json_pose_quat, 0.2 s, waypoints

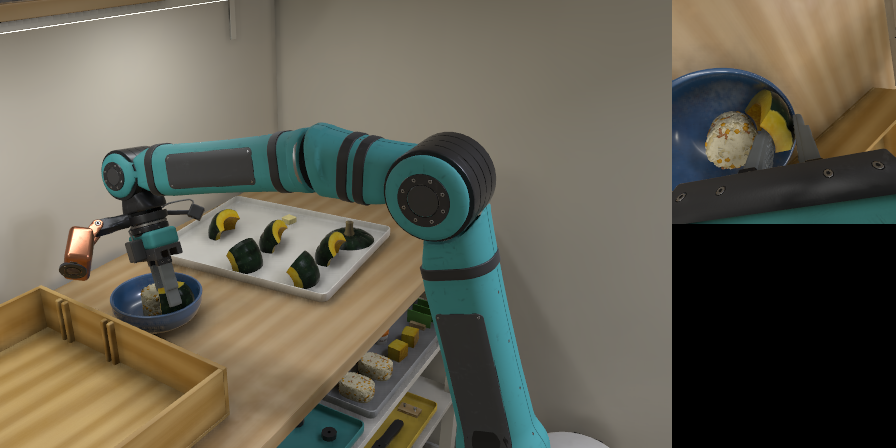R 654 192 65, -41 5 -91, -90 12 42, 24. Base. Camera -240 724 668, 63 -66 -42, -72 -69 1
{"arm": {"position": [0.654, 0.192, 0.065], "rotation": [0.142, 0.642, -0.736, -0.161], "gripper": 0.024}, "base": [0.000, 0.000, 0.000]}

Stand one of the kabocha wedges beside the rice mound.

{"arm": {"gripper": 0.039}}
